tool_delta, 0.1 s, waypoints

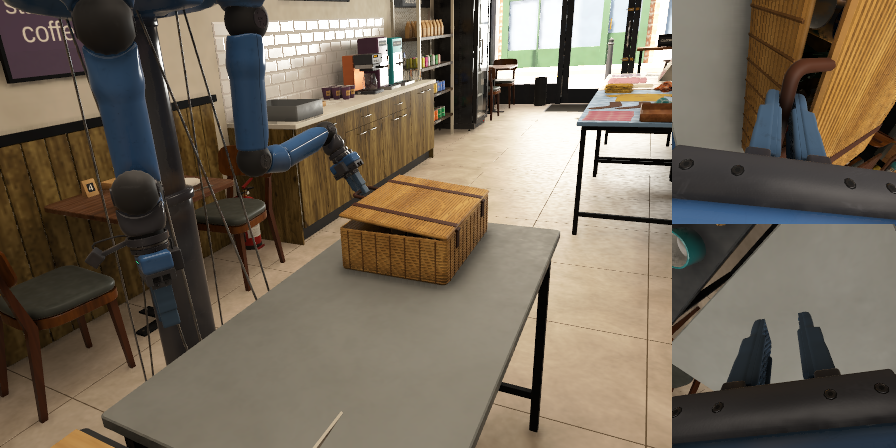R -329 441 796, 9 99 -11, -49 14 86, 29. L 49 482 1604, 47 84 -27, 73 -55 -40, 12. Base. Camera 1451, -3 34 94, 100 7 0

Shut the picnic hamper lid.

R500500500 L502488516500500501496 B500500500
